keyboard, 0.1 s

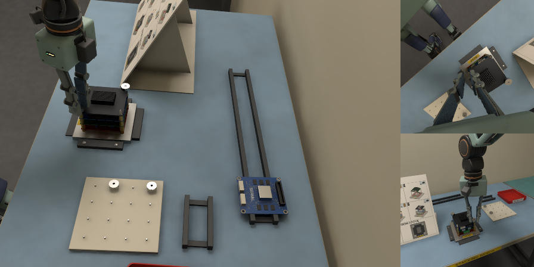R -205 575 604, 0 100 0, 40 0 92, 17. Base. Camera 675, 7 73 68, 100 -9 0

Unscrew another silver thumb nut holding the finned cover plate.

> q7 x6
